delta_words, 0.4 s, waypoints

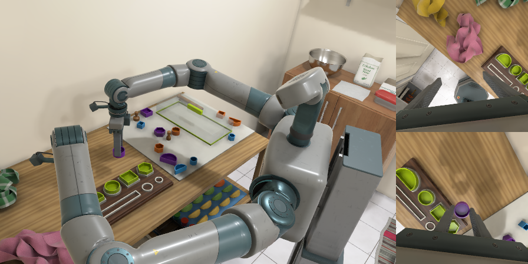R -212 912 1128, 0 100 1, -5 -1 100, 47. L -239 798 678, 1 100 0, -13 0 99, 128. Base. Camera 1023, 6 58 81, 99 -11 0

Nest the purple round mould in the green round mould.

R right 1 down 7 near 115 tipaway 0 close 10 L right 0 B500500500
